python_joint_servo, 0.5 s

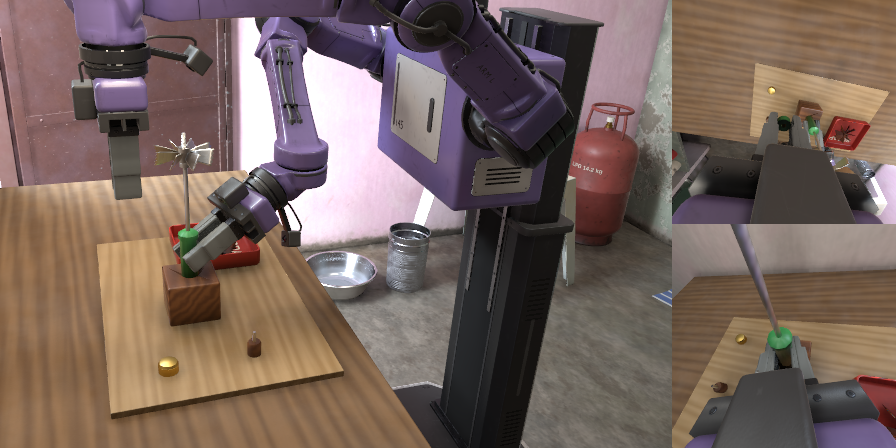R joints 113 -16 59 84 30 65 -88, 548 205 98, 82 28 -50, 33 -94 0, 21. L joints 134 18 22 53 5 -104 41, 624 302 245, 0 0 -100, 4 -100 0, 19. Torso joints 656. Base. Camera 633 1028 521, -31 -86 -41, -95 31 5
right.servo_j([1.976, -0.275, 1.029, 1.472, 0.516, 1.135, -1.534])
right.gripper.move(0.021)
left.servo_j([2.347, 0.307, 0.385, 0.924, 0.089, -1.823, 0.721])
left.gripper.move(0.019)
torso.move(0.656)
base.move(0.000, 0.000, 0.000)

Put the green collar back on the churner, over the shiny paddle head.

right.servo_j([1.975, -0.274, 1.029, 1.471, 0.517, 1.134, -1.535])
right.gripper.move(0.000)
left.servo_j([2.490, 0.285, 0.434, 1.048, 0.132, -1.893, 0.861])
left.gripper.move(0.014)
